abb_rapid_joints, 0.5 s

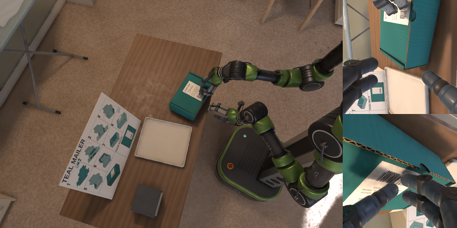R joints -27 -2 104 -20 -63 -90, 524 25 91, 30 56 -77, -73 66 20, 3, tips 0 -10 145, 12 10 146, -12 9 147. L joints -29 -27 131 -9 -89 28, 415 121 140, 85 0 -53, -53 0 -85, 53, tips 0 36 146, 12 -34 147, -12 -34 146. Torso joints 698. Base. Camera 363 594 1197, 20 -32 -93, -86 -51 -1
T_ROB_R: MoveAbsJ [-27.2,-2.3,104.3,-20.5,-62.8,-90.2], vmax, fine, tool0;
T_ROB_R: g_MoveTo 2.8;
T_ROB_R: Set_thumb [0.0,-10.4,145.3];
T_ROB_R: Set_index [11.5,9.7,146.3];
T_ROB_R: Set_middle [-11.5,9.3,146.6];
T_ROB_L: MoveAbsJ [-29.2,-26.5,131.2,-9.0,-88.7,28.3], vmax, fine, tool0;
T_ROB_L: g_MoveTo 52.7;
T_ROB_L: Set_thumb [0.0,35.7,145.7];
T_ROB_L: Set_index [11.5,-34.1,146.6];
T_ROB_L: Set_middle [-11.5,-34.2,146.3];
Set_torso [698.2];
Set_base [0.0,0.0,0.0];

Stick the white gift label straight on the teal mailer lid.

T_ROB_R: MoveAbsJ [-26.9,-1.6,107.1,-19.7,-66.0,-91.7], vmax, fine, tool0;
T_ROB_R: g_MoveTo 3.5;
T_ROB_R: Set_thumb [0.0,-11.1,145.8];
T_ROB_R: Set_index [11.5,9.3,147.3];
T_ROB_R: Set_middle [-11.5,9.3,147.4];
T_ROB_L: MoveAbsJ [-29.2,-26.5,131.2,-8.9,-88.6,28.3], vmax, fine, tool0;
T_ROB_L: g_MoveTo 52.9;
T_ROB_L: Set_thumb [0.0,35.8,145.7];
T_ROB_L: Set_index [11.5,-34.2,146.6];
T_ROB_L: Set_middle [-11.5,-34.3,146.2];
Set_base [0.0,-0.1,0.0];
